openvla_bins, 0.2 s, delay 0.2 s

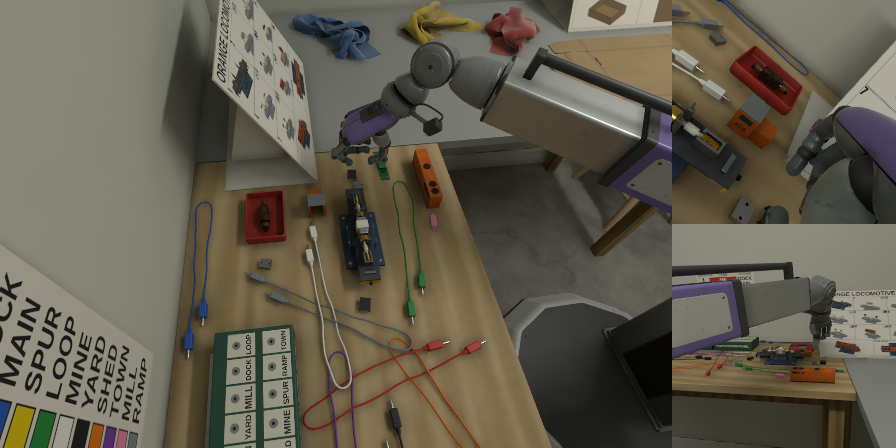R 47 -116 751, 0 56 83, -99 9 -7, 12, tips 17 26 104, 17 70 105, 6 36 86, -9 31 78, -18 31 69. Base. Camera 625, 0 -56 -83

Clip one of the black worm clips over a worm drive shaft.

128 134 140 127 129 129 32 128 128 128 128 128 128 128 128 128 128 128 128 128 129 129 128 128 128
